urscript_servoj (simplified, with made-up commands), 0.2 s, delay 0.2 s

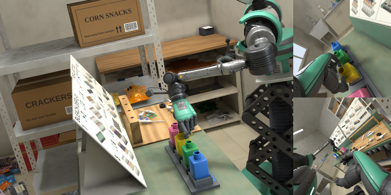R joints -27 12 -2 139 95 -79 15, 197 -5 183, -59 80 -1, 81 59 -1, 51, tips 15 14 124, 24 80 126, 6 80 125, -10 40 66, -21 39 60. L joints 108 101 -112 105 56 -102 125, 301 609 103, 0 -2 -100, 52 -86 2, 20, tips 16 -22 107, 17 -70 108, 6 -45 65, -10 -42 57, -22 -41 52. Torso joints 254. Base. Camera -63 1716 707, 38 -86 -34, -93 -34 -17
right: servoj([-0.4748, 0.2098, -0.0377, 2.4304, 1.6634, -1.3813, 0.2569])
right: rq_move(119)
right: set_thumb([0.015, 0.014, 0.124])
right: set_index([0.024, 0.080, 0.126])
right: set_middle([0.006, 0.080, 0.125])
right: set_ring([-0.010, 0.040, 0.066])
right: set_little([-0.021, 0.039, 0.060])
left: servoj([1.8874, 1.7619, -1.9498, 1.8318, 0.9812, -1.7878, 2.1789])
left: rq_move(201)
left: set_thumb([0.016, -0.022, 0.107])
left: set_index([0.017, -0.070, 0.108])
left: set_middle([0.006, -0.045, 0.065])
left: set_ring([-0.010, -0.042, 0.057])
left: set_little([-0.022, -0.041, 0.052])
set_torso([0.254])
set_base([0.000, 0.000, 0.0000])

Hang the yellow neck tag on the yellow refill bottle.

right: rq_move(120)
right: set_thumb([0.015, 0.013, 0.124])
right: set_middle([0.006, 0.079, 0.125])
left: servoj([1.8845, 1.7604, -1.9529, 1.8329, 0.9816, -1.7832, 2.1835])
left: rq_move(207)
left: set_thumb([0.015, -0.023, 0.106])
left: set_index([0.017, -0.068, 0.107])
left: set_little([-0.021, -0.041, 0.052])
